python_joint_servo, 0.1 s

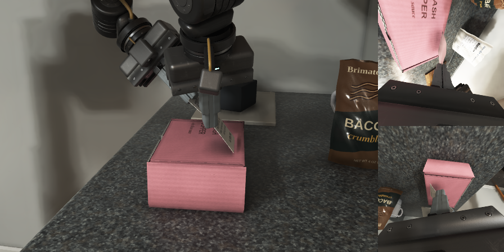R joints 101 29 -127 51 -51 49 23, 686 -322 157, 5 44 -90, -97 -18 -15, 0. L joints 88 -19 -99 57 -41 -31 50, 654 -245 174, 66 -42 -63, 66 -8 75, 0. Torso joints 843. Base. Camera 656 -898 333, 0 95 -31, 100 0 0
right.servo_j([1.769, 0.501, -2.225, 0.884, -0.886, 0.851, 0.407])
right.gripper.move(0.000)
left.servo_j([1.531, -0.335, -1.728, 0.990, -0.719, -0.535, 0.872])
left.gripper.move(0.000)
torso.move(0.843)
base.move(0.000, 0.000, 0.000)

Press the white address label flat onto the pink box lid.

right.servo_j([1.753, 0.498, -2.210, 0.876, -0.873, 0.853, 0.410])
left.servo_j([1.500, -0.322, -1.745, 1.044, -0.703, -0.583, 0.887])
